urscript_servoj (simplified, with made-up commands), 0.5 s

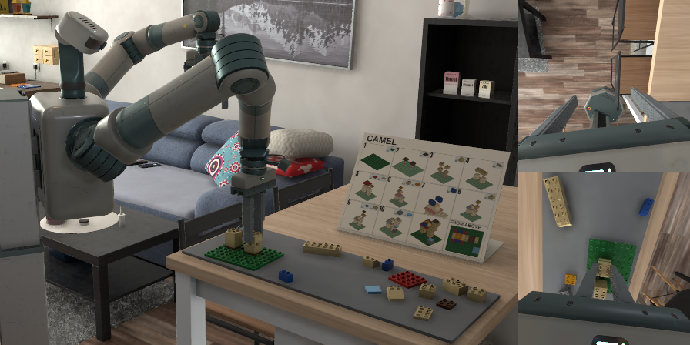R joints -39 135 27 135 -78 53 127, 434 -296 955, 0 0 -100, -88 -48 0, 30. L joints 124 48 -93 105 -62 105 -84, 518 268 1204, 0 0 -100, 58 -82 0, 128. Torso joints 674. Base. Camera -225 -1763 1546, 40 88 -26, 91 -41 1
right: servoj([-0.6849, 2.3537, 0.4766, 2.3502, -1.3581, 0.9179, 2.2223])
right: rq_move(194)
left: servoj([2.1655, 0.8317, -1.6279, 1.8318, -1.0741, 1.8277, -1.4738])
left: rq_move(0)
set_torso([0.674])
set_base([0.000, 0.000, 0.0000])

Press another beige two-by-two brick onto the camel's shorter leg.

right: servoj([-0.7180, 2.3561, 0.4608, 2.3537, -1.4066, 0.8918, 2.2475])
right: rq_move(255)
left: servoj([2.1644, 0.8297, -1.6284, 1.8288, -1.0748, 1.8278, -1.4752])
set_base([0.000, 0.000, -0.0002])
